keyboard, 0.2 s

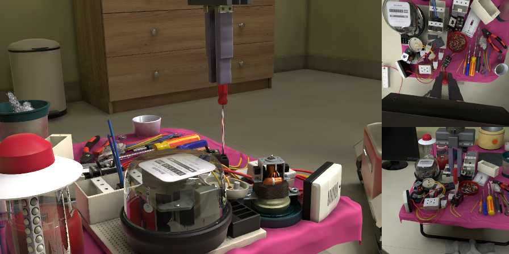R 45 132 778, 1 100 1, -46 0 89, 15. Camera 307, -1 27 96, 100 3 0

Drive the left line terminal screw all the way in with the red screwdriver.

> f3 w2 e21 x9
